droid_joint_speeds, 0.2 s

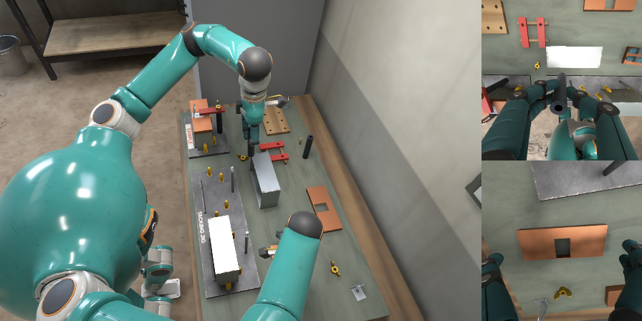R joints 136 61 -107 102 -68 71 151, 512 -140 54, 0 1 -100, 1 100 1, 126, tips 0 -94 133, 12 91 135, -12 92 135. L joints 131 70 -69 105 -64 105 -19, 448 163 226, 1 1 -100, 4 -100 -1, 8, tips 0 13 145, 12 -12 146, -12 -12 146. Torso joints 388. Base. Camera 350 -397 854, 8 61 -79, 99 -11 1

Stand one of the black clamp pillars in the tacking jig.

[0.01, 0.00, 0.00, 0.00, 0.00, 0.00, 0.00, 0.00, 0.000, 0.000, 0.000, 0.000, 0.000, 0.000, 0.000, 0.000, 0.000, 0.27, -0.12, 0.04, 0.40, 0.33, -0.09, -0.01, 1.00, 0.000, 0.000, 0.000, 0.000, 0.000, 0.000, 0.000, 0.000, 0.000, -0.003, 0.000, 0.000, 0.00]
